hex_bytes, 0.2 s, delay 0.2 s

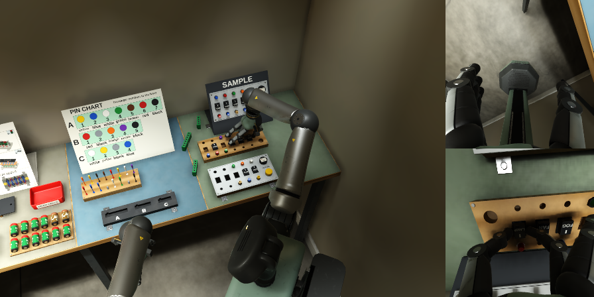R 122 1493 1174, -4 100 -1, -95 -5 -31, 22, tips 0 -21 145, 23 103 129, 0 18 147, -23 102 129. L -290 1438 556, 0 100 0, 38 0 93, 126, tips 0 76 145, 23 -74 147, 0 -74 147, -23 -74 147. Base. Camera 2385, 0 80 59, 100 0 0

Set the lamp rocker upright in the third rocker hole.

800800800800800800FE880084D7CF8007D88238007737B78007CE825800800800800800800000800800800800800800800800800800800800800800800
